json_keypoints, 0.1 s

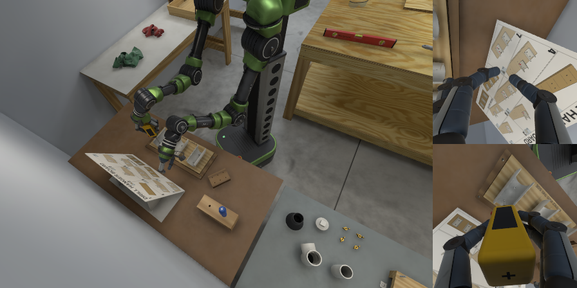R 656 64 1025, -2 2 -100, -95 30 3, 35, tips 0 -25 144, 12 27 146, -12 27 146. L 669 324 1031, 42 7 -91, 69 63 36, 52, tips 0 16 146, 12 -16 147, -12 -90 139. Base. Camera 565 839 1907, -16 -49 -86, -87 49 -11
{"right": {"points": [658.8, 62.0, 1144.6, 682.3, 56.1, 1023.9, 629.7, 72.6, 1025.4], "thumb": [0.0, -25.2, 143.7], "index": [11.5, 26.8, 145.7], "middle": [-11.5, 27.1, 146.3]}, "left": {"points": [619.5, 315.9, 1140.0, 694.0, 346.8, 1044.2, 644.8, 301.9, 1018.1], "thumb": [0.0, 15.7, 145.7], "index": [11.5, -16.4, 146.9], "middle": [-11.5, -89.6, 138.7]}, "base": [0.0, 0.0, 0.000]}

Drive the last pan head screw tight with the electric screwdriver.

{"right": {"points": [658.6, 61.8, 1135.9, 674.2, 57.7, 1015.3, 635.8, 69.8, 1016.6], "thumb": [0.0, 6.5, 129.2], "index": [11.5, -2.9, 133.9], "middle": [-11.5, -1.3, 136.4]}, "left": {"points": [620.3, 315.9, 1139.6, 694.7, 346.8, 1043.8, 645.4, 302.0, 1017.8], "thumb": [0.0, 15.4, 145.6], "index": [11.5, -15.9, 146.8], "middle": [-11.5, -89.5, 139.3]}}
